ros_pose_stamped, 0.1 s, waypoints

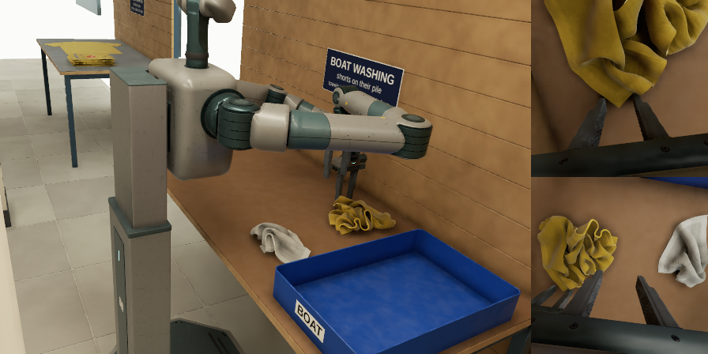R 517 -107 1011, 0 0 -100, -100 0 0, 60. L 699 32 827, 0 0 -100, -100 0 0, 48. Base. Camera -452 -1239 1611, 48 78 -40, 87 -49 8
right_pose: {position: {x: 0.5170, y: -0.1069, z: 1.0112}, orientation: {x: 0.707, y: -0.707, z: 0.001, w: 0.001}}
right_gripper: {position: 0.0602}
left_pose: {position: {x: 0.6986, y: 0.0319, z: 0.8271}, orientation: {x: 0.705, y: -0.709, z: 0.002, w: 0.000}}
left_gripper: {position: 0.0475}
base: {forward: 0.0000, left: 0.0000, turn_left: 0.000}

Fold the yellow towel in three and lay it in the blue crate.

right_pose: {position: {x: 0.5168, y: -0.1060, z: 1.0114}, orientation: {x: 0.707, y: -0.707, z: 0.001, w: 0.001}}
left_pose: {position: {x: 0.6988, y: 0.0312, z: 0.8243}, orientation: {x: 0.706, y: -0.709, z: 0.003, w: 0.001}}
base: {forward: 0.0001, left: -0.0005, turn_left: 0.000}
